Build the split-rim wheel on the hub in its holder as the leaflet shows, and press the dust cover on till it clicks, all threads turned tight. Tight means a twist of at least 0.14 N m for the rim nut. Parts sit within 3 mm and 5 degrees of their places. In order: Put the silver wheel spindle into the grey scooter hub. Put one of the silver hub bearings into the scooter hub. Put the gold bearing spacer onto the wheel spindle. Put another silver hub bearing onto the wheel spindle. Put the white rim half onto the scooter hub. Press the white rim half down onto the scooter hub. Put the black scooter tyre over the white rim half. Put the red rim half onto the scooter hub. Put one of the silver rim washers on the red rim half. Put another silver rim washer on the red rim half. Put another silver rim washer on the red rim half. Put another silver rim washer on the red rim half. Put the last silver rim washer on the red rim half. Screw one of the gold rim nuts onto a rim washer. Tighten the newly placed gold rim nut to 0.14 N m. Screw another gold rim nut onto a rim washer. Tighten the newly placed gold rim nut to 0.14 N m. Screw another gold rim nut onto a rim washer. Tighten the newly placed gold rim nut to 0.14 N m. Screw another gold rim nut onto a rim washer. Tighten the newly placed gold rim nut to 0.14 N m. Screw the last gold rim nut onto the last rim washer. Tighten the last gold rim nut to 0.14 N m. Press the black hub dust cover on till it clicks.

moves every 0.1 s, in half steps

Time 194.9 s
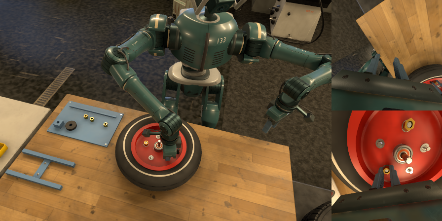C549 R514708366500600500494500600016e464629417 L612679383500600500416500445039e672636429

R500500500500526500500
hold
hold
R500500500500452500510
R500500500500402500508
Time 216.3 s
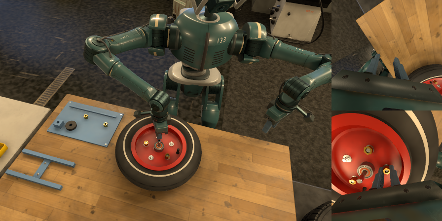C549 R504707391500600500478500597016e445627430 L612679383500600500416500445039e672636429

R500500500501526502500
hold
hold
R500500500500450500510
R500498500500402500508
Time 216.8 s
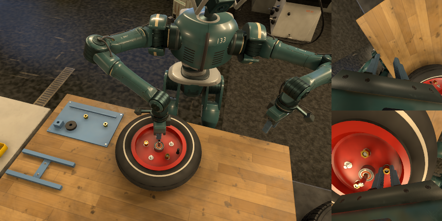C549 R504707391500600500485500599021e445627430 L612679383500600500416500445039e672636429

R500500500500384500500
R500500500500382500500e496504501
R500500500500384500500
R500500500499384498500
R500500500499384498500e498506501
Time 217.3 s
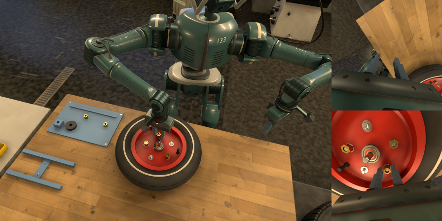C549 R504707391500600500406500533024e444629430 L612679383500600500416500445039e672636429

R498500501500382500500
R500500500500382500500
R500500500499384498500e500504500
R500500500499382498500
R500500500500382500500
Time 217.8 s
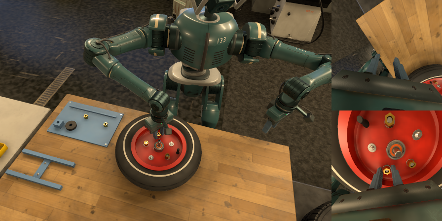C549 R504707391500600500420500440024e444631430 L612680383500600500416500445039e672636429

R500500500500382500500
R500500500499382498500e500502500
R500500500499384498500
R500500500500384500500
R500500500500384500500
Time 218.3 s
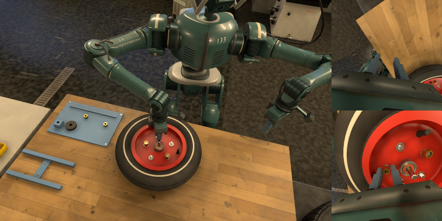C549 R504707391500600500528500404024e443632430 L612679383500600500416500445039e672636429

R500500500499384498500e500502500
R500500500499382498500
R500500500500384500500
R500500500500382500500e498502501
R499500498499384498500
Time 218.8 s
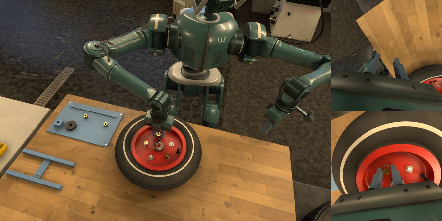C549 R504707391500600500598500480024e443633430 L612679383500600500416500445039e672636429

R500500500499384498500
R500500500500400500489
R500500500500482500500e502496499
R500500500500566500500
R500500500501610502500
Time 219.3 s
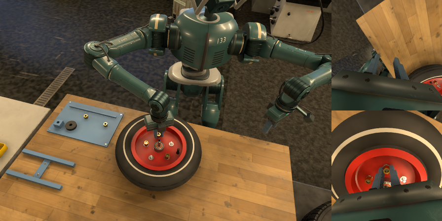C549 R504707390500600500596500529017e443634431 L612680383500600500416500445039e672636429

R500500500501618502500
R500500500500616500500e504492499
R500500500500618500496
R503500501501618502500
R502500499500618500500
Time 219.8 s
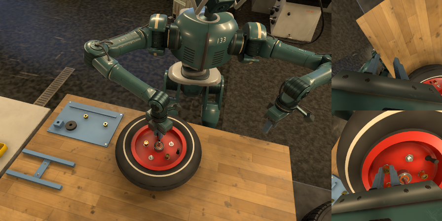C549 R504707390500600500562500422016e443633430 L612679383500600500416500445039e672636429

R502500499500616500500e502494499
R502500499500618500500
R502500499500618500500
R502500499500618500500e504494499
R502500499500618500500
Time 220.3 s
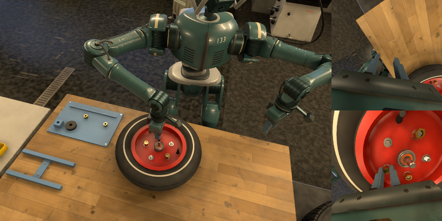C549 R504707391500600500460500408016e443631431 L612679383500600500416500445039e672636429

R502500499501618502500
R502500499501616502500e507492495
R501500497500618500500
R501500497500616500500
R501500497500616500500e504494499
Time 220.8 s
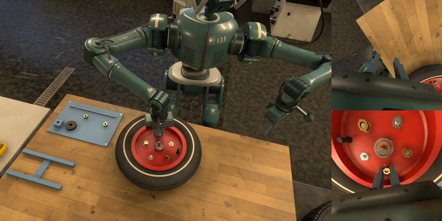C549 R504707391500600500400500494016e444630430 L612679383500600500416500445039e672636429

R501500497500616500500
R501500497500618500500
R499500498500618500500e504492499
R499500498501618502500
R499500498501616502500
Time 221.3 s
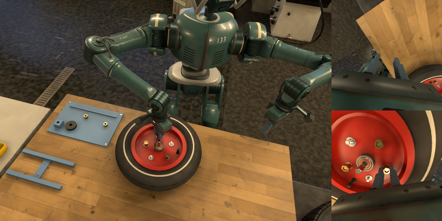C549 R504707391500600500448500586016e445628430 L612679383500600500416500445039e672636429

R499500498500610500500
R499500498500570500500
R500500500500526500500
hold
hold
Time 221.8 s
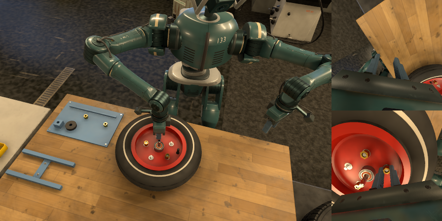C549 R504707391500600500498500600016e445628430 L612679383500600500416500445039e672636429

R500500500500452500510e504496499
R500500500500402500508
R499500498500382500500
R499500498500382500500
R500502500499384498500e498504501
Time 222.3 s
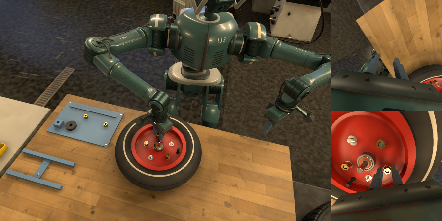C549 R504707390500600500428500569024e445629430 L612679383500600500416500445039e672636429

R500500500499384498500
R500500500500384500500
R500500500500384500500
R500500500499384498500e500502500
R500500500499382498500
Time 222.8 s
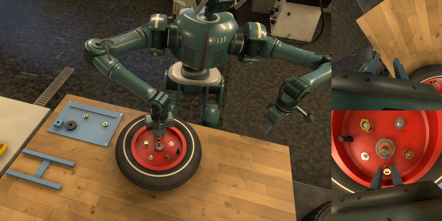C549 R504707390500600500402500479024e444630430 L612679383500600500416500445039e672636429

R500500500497382499500
R500500500499384498500
R500500500500384500500e498502501
R500500500500384500500
R501500502500382500500
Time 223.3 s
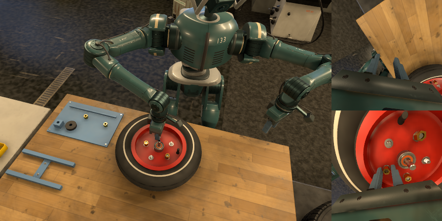C549 R504707390500600500484500401024e444632430 L612679383500600500416500445039e672636429

R500500500500384500500e498502501
R500500500499382498500
R500500500499382498500
R500500500500382500500e498502501
R500500500500382500500
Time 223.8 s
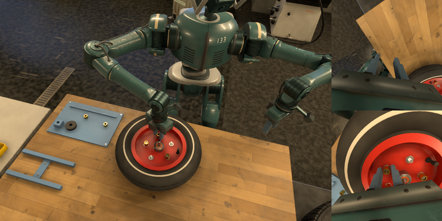C549 R504707391500600500580500440024e443633430 L612679383500600500416500445039e672636429

R500500500500382500500
R500500500499384498500e500504500
R500500500499382498500
R500500500500398500489
R498500501500480500500
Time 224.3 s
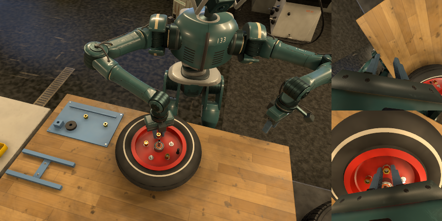C549 R504707391500600500592500539019e443634430 L612679383500600500416500445039e672636429

R500500500500566500500e504490499
R500500500500610500500
R500500500501616502500
R500500500501618502494
R502500499500618500500
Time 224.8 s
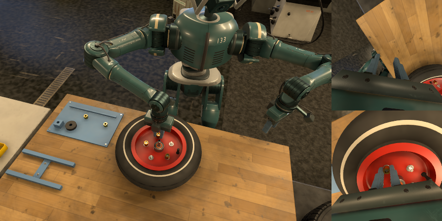C549 R504707391500600500590500456018e443633430 L612679383500600500416500445039e672636429

R502500499500618500500e502494499
R500500500500618500500
R500500500500618500500
R500500500500618500500e504496499
R500500500501616502500
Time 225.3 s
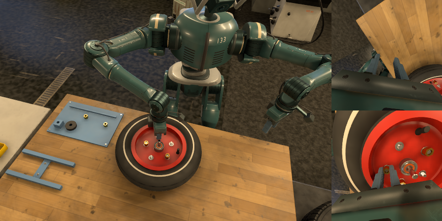C549 R504707391500600500501500400016e443632431 L612679383500600500416500445039e672636429

R500500500501616502500
R500500500501618502500e502492499
R500500500500618500500
R500500500500618500500
R500500500501618502500e502492499
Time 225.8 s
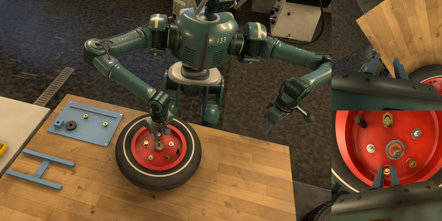C549 R504708391500600500412500452016e444631430 L612679383500600500416500445039e672636429

R500500500503616501500
R500500500502616499500
R500500500500618500500e504492499
R500500500501618502500
R502500499501616502500
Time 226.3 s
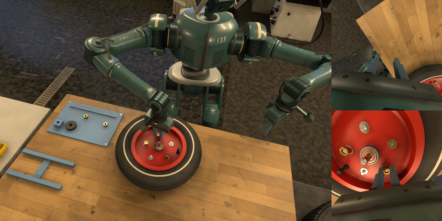C549 R504708391500600500417500556016e444629430 L612679383500600500416500445039e672636429

R500500500501616502500
R502500499500618500500e506492498
R502500499500610500500
R502500499500570500500
hold
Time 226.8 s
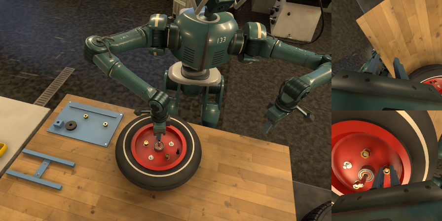C549 R504708391500600500493500600016e445628430 L612679383500600500416500445039e672636429

hold
hold
R502500499500452500510
R502500499500402500508e498502501
R500500500500382500500
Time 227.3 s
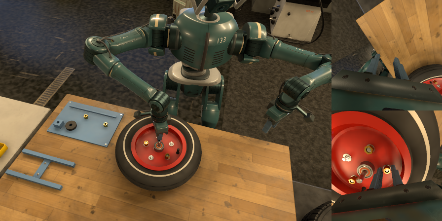C549 R504708390500600500464500593025e445628430 L612679383500600500416500445039e672636429

R500500500500384500500
R498500501500382500500
R500500500499382498500e498502501
R500500500499384498500
R500500500500384500500
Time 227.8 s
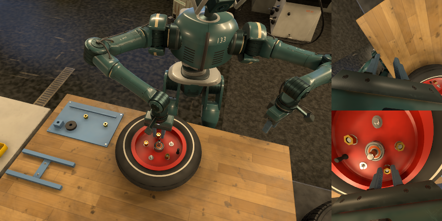C549 R504707391500600500401500512024e444630430 L612679383500600500416500445039e672636429

R498502501500382500500
R500500500499382498500e500504500
R500500500499382498500
R502500499499384498500
R500500500499384498500e500502500
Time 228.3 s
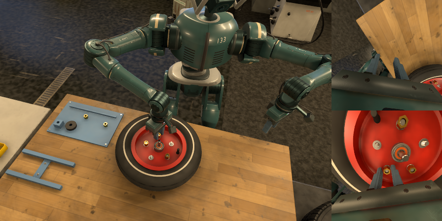C549 R504708391500600500444500417024e444632430 L612679383500600500416500445039e672636429

R500500500500382500500
R500500500498384501500
R500500500499384498500
R500500500499382498500e500504500
R500500500500382500500
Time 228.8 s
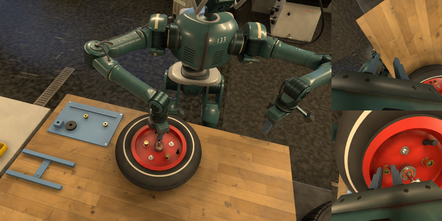C549 R504708391500600500547500412024e443633430 L612679383500600500416500445039e672636429

R500500500500382500500
R500500500499384498500e500502500
R499500498499384498500
R500500500500382500500
R500500500500384500500
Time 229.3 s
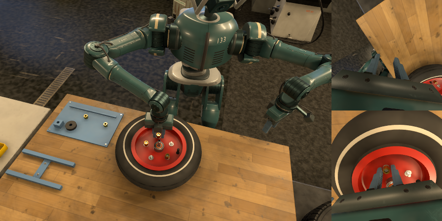C549 R504708390500600500600500502024e443634430 L612679383500600500416500445039e672636429

R500500500500400500476e500498500
R500500500500480500500
R500500500500564500500
R500500500500606500500
R501500502500612500500e504494499
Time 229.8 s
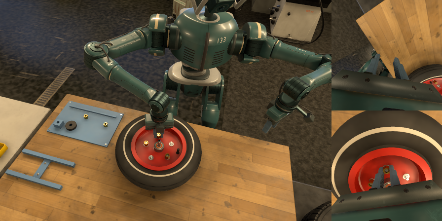C549 R504708390500600500600500500016e443634430 L612679383500600500416500445039e672636429

R501500502500614500500
R501500502500614500500
R503500501501614502500
R503500501503614501500e505496496
R503500501502612499500
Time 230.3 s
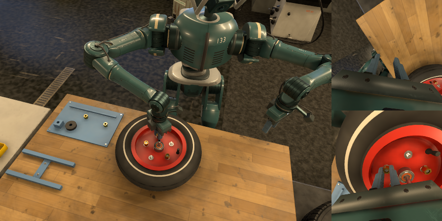C549 R504708390500600500549500413016e443633430 L612679383500600500416500445039e672636429

R503500501500614500500
R502500499500614500500e504492499
R502500499500614500500
R504500499500614500500
R504500499502614499500
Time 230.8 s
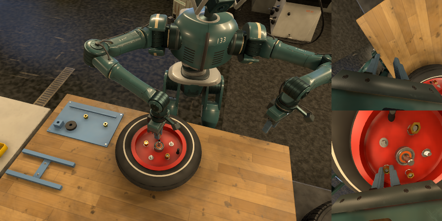C549 R504708391500600500448500415016e443632431 L612679383500600500416500445039e672636429

R504500499502612499500e507494495
R501500497501612502500
R501500497501612502500
R501500497500614500500e504494499
R501500497500614500500
